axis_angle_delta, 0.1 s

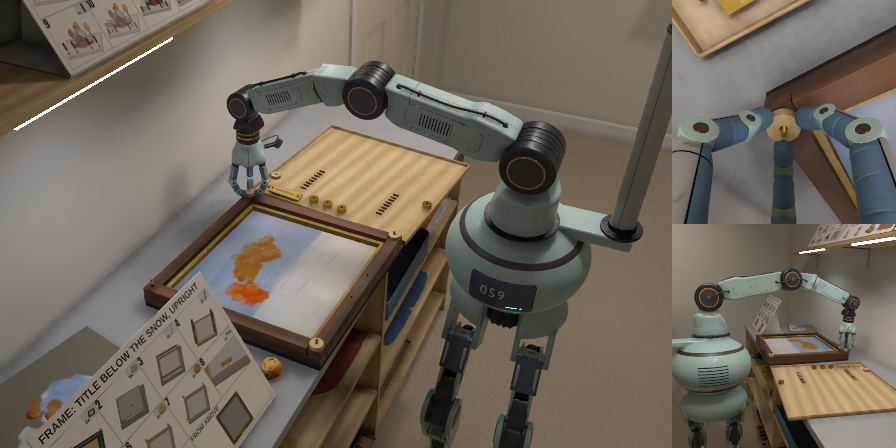R -27 -700 69, 3 -1 -100, 87 49 2, 23, tips 0 -19 146, 17 10 146, -18 10 146. Base. Camera 1343 142 1110, -74 -32 -59, -41 91 1

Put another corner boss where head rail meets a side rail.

position: 0.0 0.0 -0.5; rotation: -1.00 0.06 0.02 0.1; gripper: 0.8; thumb: 0.0 0.6 -0.2; index: -1.0 -0.4 -0.5; middle: 1.0 -0.5 -0.5
